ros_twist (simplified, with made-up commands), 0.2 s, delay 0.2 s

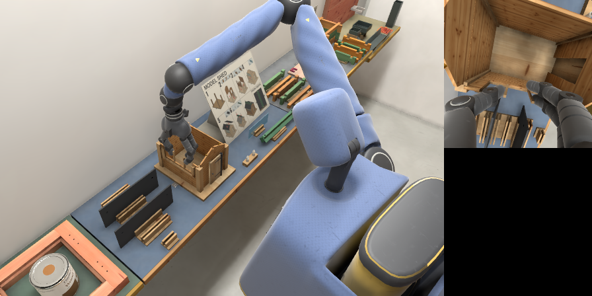R 623 55 140, -5 0 -100, -93 -37 4, 46, tips 0 -37 176, 15 25 176, -15 39 178. Base. Camera -148 535 1066, 53 -47 -70, -65 -76 2

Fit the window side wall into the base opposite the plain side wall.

twist: {linear: {x: -0.001, y: -0.002, z: -0.001}, angular: {x: 0.00, y: 0.00, z: 0.00}}
gripper: {position: 0.060}
thumb: {thumb_x: 0.000, thumb_y: -0.027, thumb_z: 0.000}
index: {index_x: 0.000, index_y: 0.044, index_z: 0.003}
middle: {middle_x: 0.000, middle_y: 0.027, middle_z: 0.000}
cmd_vel: {linear: {x: 0.000, y: 0.000}, angular: {z: 0.00}}
